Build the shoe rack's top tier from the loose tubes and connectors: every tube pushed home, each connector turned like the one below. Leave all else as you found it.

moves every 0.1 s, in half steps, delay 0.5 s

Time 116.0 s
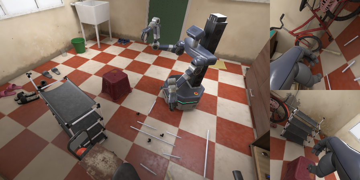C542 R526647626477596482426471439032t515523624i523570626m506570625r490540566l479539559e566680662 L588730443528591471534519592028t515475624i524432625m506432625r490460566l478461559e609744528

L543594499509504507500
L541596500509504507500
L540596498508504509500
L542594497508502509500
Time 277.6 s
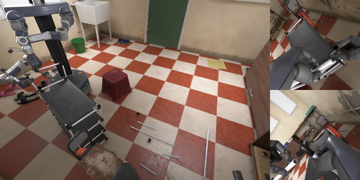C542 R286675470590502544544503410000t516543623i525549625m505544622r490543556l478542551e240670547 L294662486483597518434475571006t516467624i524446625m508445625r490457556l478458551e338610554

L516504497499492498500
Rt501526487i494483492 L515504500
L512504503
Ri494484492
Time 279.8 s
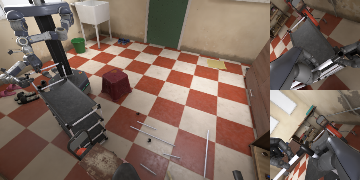C542 R286675471590502544544503410000t516544623i525549625m505543621r490543556l478542551e240670548 L296662483482597517428476565006t516466624i522445626m504444625r490457556l478458551e337609553

L501500502
R499496503 Lt498472488i497516493
hold
R501498502
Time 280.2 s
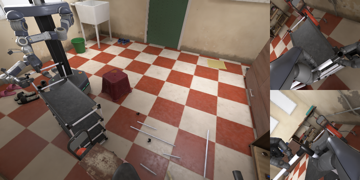C542 R286675471590502544544503410000t516544623i525549625m505543621r490543556l478542551e240670548 L296662483482597517428475565006t516466624i517445625m506445625r490457556l478458551e336609553

L501500502
hold
hold
hold
L502498504
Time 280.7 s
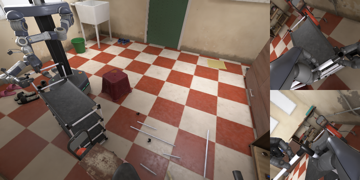C542 R286675471590502543543503410000t516544623i525549625m505543621r490543556l478542551e240670548 L296662483482597518428475565006t517466624i522445626m506445625r490457556l478458551e335609553

L502496504
L500496504t497472488i498517492
L500496504
Rt500523489
L500498504i496515494
L501500502
L500502500
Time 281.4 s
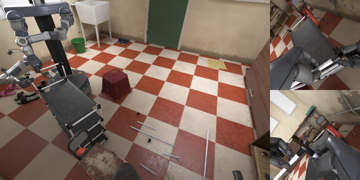C542 R286675471590501544544503410000t516544623i525549625m505543621r490543556l478542551e240670548 L296662483482597517428475565006t517466624i522445626m506445625r490457556l478458551e336609553

Lt497472488i497516493
hold
Li498517492
hold
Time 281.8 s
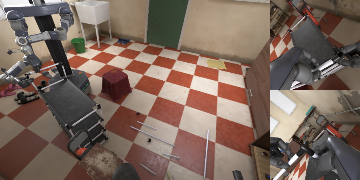C542 R286675471590501544544503410000t516544623i525549625m505543621r490543556l478542551e240670548 L296661483482597518428475564007t516467624i523446626m506445625r490457556l478458551e336609553

Lt497472488i499518491
R501498502 L501500502
R502498504 L500500500i498517493
R502498506 L497500499i497515494
R502498506i493483492 L497500499
R505498507 L497500499i498516493
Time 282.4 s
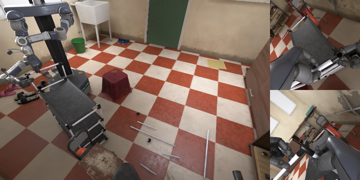C542 R286675471590501544544503410000t516544623i525549625m505543621r490543556l478542551e240670548 L296662483482597517428475565006t516467624i521446626m506445625r490457556l478458551e335609553

R505498507 L497500499
Ri493482491 Lt497472488i497514493
L496500500
hold
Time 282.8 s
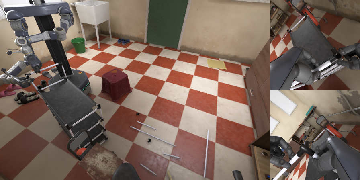C542 R287675471590501543543503410000t516544623i525549625m505543621r490543556l478542551e240671549 L296662482483597518428475564006t515467624i523446626m506445625r490457556l478458551e334609553

hold
R502498504
R501498502
hold
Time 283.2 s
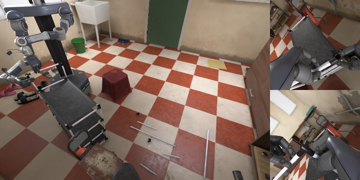C542 R287675472590501543543503410000t516544623i525549625m505543621r490543556l478542551e240671549 L296662482483597518427475564006t515467624i524446625m506445625r490457556l478458551e334609553

hold
Rt500517492i495487494m500495496 Lt498479492i497511496m500509496
Rt500506498i498496498m500498499 Lt499493498i499504499m500503499
Rt500499500i501500500m500501500 Lt500501500i500499500m500499500
Rt501497500i503500499m501502500 Lt500502500i500498500m500498500
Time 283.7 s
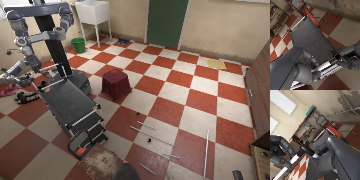C542 R287675471590501543543503410000t516544623i525548625m505543621r490543556l478542551e240671549 L295662482483597518428475564006t515467624i524446625m506445625r490457556l478458551e333609553

R501498502t500496500i501502500m500504500 Lt500503500i500497500m500497500
Rt499495500i500503499m500505500 Lt500504500i500496500m500496500
Rt499485502i501512501m500517503r500498504l500498504 Lt500511500i500486500m500487500r500502504l500502503
Rt498481502i501515500m501522504r500499504l500499503 Lt500507500l500501503
Rt499486501i500515500m501519503r500498507l501498506 Lt500504500i500491500r500502507l501502506
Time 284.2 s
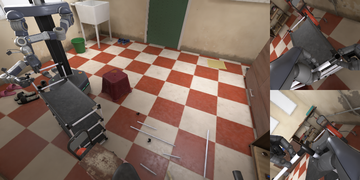C542 R287675472590501544544503410000t516544623i524551626m505544622r490543556l478542551e240671549 L295662482483597518428475564009t515468624i524445626m506444626r490457556l478458551e333609553

Ri498509499m501511501r500500504l500499503 Lr500500504l501501503
Rt500497500m500505501r500500504l500500503 Lr500500503
Rr500500502l500500502 Lr500500502l500500502
Rr500500502 Lr500500502
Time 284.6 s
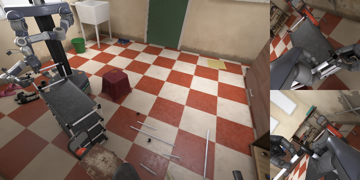C542 R287675472590501544544502410000t517541622i525553625m505547621r490543556l478542551e240671549 L295662482482597518428475565016t515471624i524441626m506440626r490457556l478458551e333609553

Lr500500502
Rr500500502l501500501 Lr500500502l501500502
Rr500499501
Rr500499501 Lr500501501
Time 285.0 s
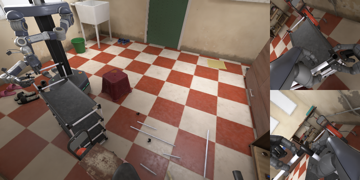C542 R287675472590501543543502410029t515525624i524569625m506569625r490541562l478539556e240671549 L295662482482597518428475565032t515477624i524430626m506430626r490459562l478460556e333609553

Rl500500501 Lr500501501l500501501
hold
R499498503 L501496502
R490498498 L503488501
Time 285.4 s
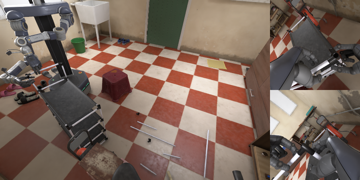C542 R287675471590501543543502410032t515523624i523570625m506570625r490541565l478539558e240671549 L295662482482597517428475565032t515477624i524430626m506430626r490459565l478460558e333609553

R477498492 L504480500
R462496483 L506476499
R451496477 L506472498
R438498472 L508458494
R434498472 L508446494
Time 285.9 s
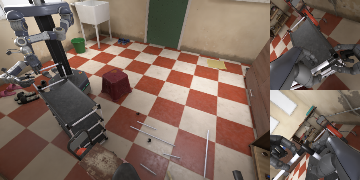C542 R287675472590501544543502410032t515523624i523570625m506570625r490540566l479539560e240671549 L295662482482597517428475565032t515477624i524430626m506430626r490460566l478461560e333609553

R458496483 L506462498
R486496497 L503486501
hold
R501498502
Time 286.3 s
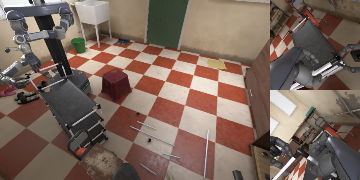C542 R278675467590501544543502410032t515523624i523570625m506570625r490540566l479539560e238669544 L296656481482597518428475565032t515477624i524430626m506430626r490460566l478461560e333606552

hold
Rt500504500i500497500m500496500 L504498505498500501500t500496500i500506500m500505500
R503496501t500512500i500490500m500488500 L523498514489500509500t500488500i500512500m500513500e563508510
R503492501i500490500 L543498523479500518500i500507500
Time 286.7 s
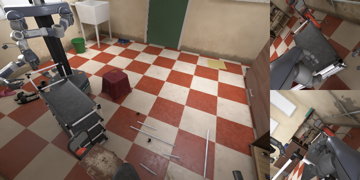C542 R270674464590501543543502410032t515523624i523570625m506570625r490540566l479539560e235666538 L297650480482597518428475565032t515477624i524430626m506430626r490460566l478461560e333603552

R505490502500500500500t500509500i500491500m500495500 L555500533475498524500t500493500i500507499m500506499
R503492503t500503500m500497500 L556498535474498526500t500496500m500503499
R501492502501502497500t500503499i500499500m500497499 L555498533473498524500t500498499i499504499m500502499
R501492502t499500500i500499500m500498500 L554498534473500524500t500499500i500501500m500501500e592548567
R503492501t500505499i500498500m500498499 L554498534473500524500t501496499i499502500m500501500e586550579
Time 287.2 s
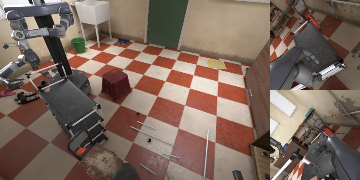C542 R270674463590501543543502410025t515527624i524567625m506566626r490540566l479539560e235666538 L299650480480597514429476566024t515474624i524435626m506434626r490460566l478461560e338603553

R503492501t500499500i500499500m500501500 L555500533473498524500t500500501i500500501m500499501e571558585
R503490501 L555500533473498524500t500497499i500502499m500502499r500500499l501500499e559564592
R501490502 L555500533472500525500t500501500i500499500m500499500r501500500e546566598
R502492504 L555500531472500525500r500499500e535566602
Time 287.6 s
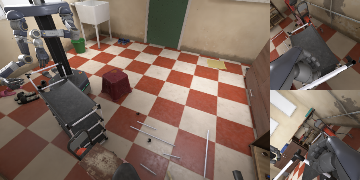C542 R270673463590501543543503410009t515535624i524558625m506559626r490540566l479539560e235666538 L309650485465594497431477569009t515466624i524441625m506442625r490460566l478461560e364613564

R503492503501500497500 L553502532473498524500m500499501r500500501
R503492501 L553502532473498524500l500500501
R502492499 L553502532473500524500
R501492502 L553502532473500524500
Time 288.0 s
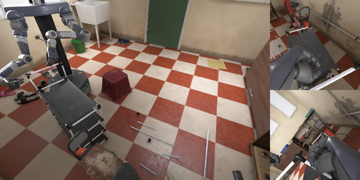C542 R271671463590500543543503410006t515536624i524557625m506558625r490540566l479539560e236666538 L322649492447582476435480573006t515464624i523443625m506442625r490460566l479461560e380625583

R501492502 L553502532473500524500e478546592
R501492502 L552504530473498524500r500500499e476536582
R503492501 L554504529473498524500e472532573
R503492501501500497500 L552504530473500524500
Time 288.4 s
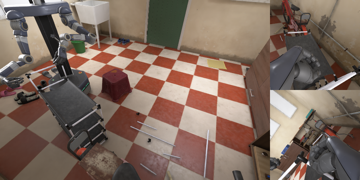C542 R271670463590499543543503410008t515535624i524558625m506558625r490540566l479539560e236666538 L333649498434564460438484576007t515464624i523442625m506442625r490460566l479461559e384640605

R500492500 L552504530473500524500
R500492500 L545506529472498525500
R501492502 L535508531472498525500
R501492502 L512516534477500518500
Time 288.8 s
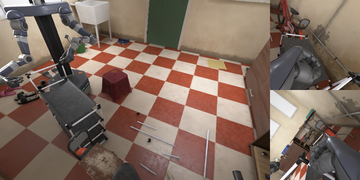C542 R271668463590499543543503410008t515535624i524558625m506558625r490540566l479539560e236666538 L344648505425541449440489579007t515464624i523442625m506442626r490460567l479461560e379651626

R501492502 L490526537486500513500
R501492502 L467534536492500506500e416532516
R501494502501500497500 L452536536e416524516
R503494501 L447538534e430514525
